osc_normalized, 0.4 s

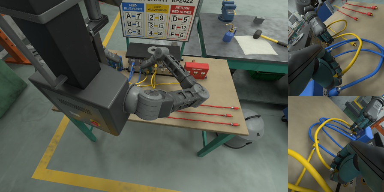R 465 -75 884, 10 -2 -100, -28 96 -5, 11, tips 15 30 125, 24 55 125, 6 58 126, -10 43 55. L 403 144 917, 7 0 -100, -32 95 -3, 10, tips 14 -30 124, 24 -54 126, 6 -57 125, -10 -43 56. Base. Camera -238 -344 1652, 53 22 -82, 38 -93 0

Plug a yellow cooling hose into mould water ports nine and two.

[0.048, 0.013, -0.067, 0.005, -0.016, 0.001, 1.00, 0.000, 0.000, 0.000, 0.000, 0.000, 0.000, 0.000, 0.000, 0.000, 0.000, 0.000, 0.000, 0.000, 0.000, 0.000, 0.000, 0.000, 0.000, 1.00, 0.000, 0.000, 0.000, 0.000, 0.000, 0.000, 0.000, 0.000, 0.000, 0.000, 0.000, 0.000, 0.000, 0.000, 0.000]
